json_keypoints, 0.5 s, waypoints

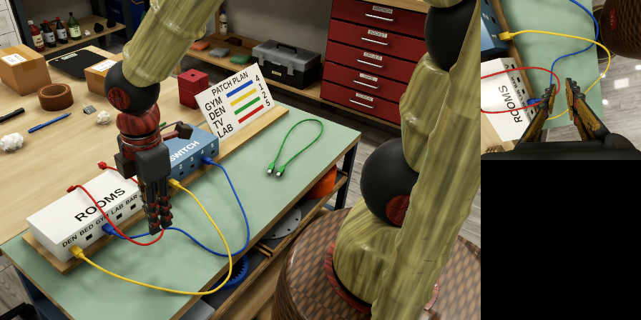R 425 139 103, 0 -1 -100, -98 21 0, 22. Base. Camera -49 496 670, 48 -64 -60, -79 -61 0
{"arm": {"points": [424.8, 140.1, 222.7, 445.3, 134.8, 102.8, 404.6, 143.6, 102.6]}, "base": [0.0, 0.0, 0.000]}

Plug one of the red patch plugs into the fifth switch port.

{"arm": {"points": [528.7, 119.0, 238.2, 553.2, 81.2, 118.8, 489.3, 140.2, 118.7]}, "base": [0.1, 0.0, 0.000]}
